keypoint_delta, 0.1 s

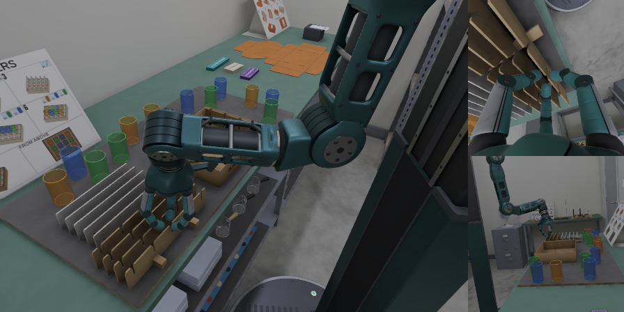R -112 497 417, -8 98 -16, 4 -15 -99, 19, tips 0 -18 153, 15 9 152, -15 9 152. Base. Camera 569, 3 61 79, 100 -5 0

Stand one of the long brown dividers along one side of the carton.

R500508500500499492500501508t500506500i496498500m504498500 B500500500
